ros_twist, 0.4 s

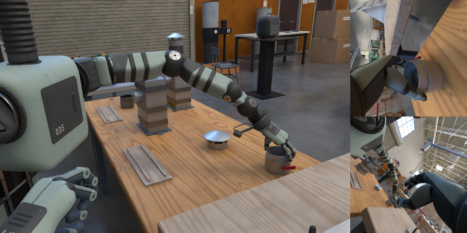R 309 -287 294, 17 77 -62, 12 60 79, 36, tips 13 15 104, 20 64 106, 6 64 105, -8 34 55. L 699 322 64, 28 31 -91, -75 66 -1, 79, tips 12 10 103, 20 -82 105, 5 -80 105, -9 -34 55. Base. Camera 481 -552 521, -15 93 -34, 99 15 -4

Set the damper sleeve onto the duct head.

right_twist: {linear: {x: 0.000, y: 0.000, z: 0.000}, angular: {x: 0.00, y: 0.00, z: 0.00}}
right_gripper: {position: 0.036}
right_thumb: {thumb_x: 0.000, thumb_y: 0.000, thumb_z: 0.000}
right_index: {index_x: 0.000, index_y: 0.000, index_z: 0.000}
right_middle: {middle_x: 0.000, middle_y: 0.000, middle_z: 0.000}
right_ring: {ring_x: 0.000, ring_y: 0.000, ring_z: 0.000}
left_twist: {linear: {x: -0.002, y: 0.000, z: 0.026}, angular: {x: 0.00, y: 0.00, z: 0.00}}
left_gripper: {position: 0.058}
left_thumb: {thumb_x: 0.002, thumb_y: -0.053, thumb_z: 0.000}
left_index: {index_x: -0.002, index_y: 0.029, index_z: 0.001}
left_middle: {middle_x: 0.000, middle_y: 0.028, middle_z: -0.002}
left_ring: {ring_x: 0.000, ring_y: 0.000, ring_z: -0.008}
cmd_vel: {linear: {x: 0.000, y: 0.000}, angular: {z: 0.000}}
